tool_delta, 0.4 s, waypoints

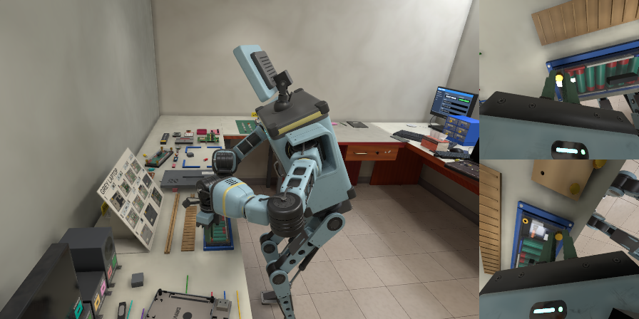R -45 683 1103, 1 100 -2, 75 1 66, 14. L -88 683 870, 0 100 -1, 36 1 93, 14. Base. Camera 1530, 1 39 92, 100 -4 0

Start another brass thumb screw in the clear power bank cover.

R501499502500501437512 L500500500500500437513 B500500500
